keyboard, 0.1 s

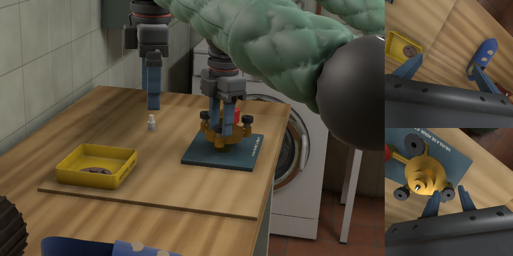R 78 458 1317, 0 100 0, 51 0 -86, 40. L -60 305 1046, 0 100 0, 14 0 -99, 110. Camera 553, 1 33 94, 100 -4 0

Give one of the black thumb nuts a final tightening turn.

R> w1 x40
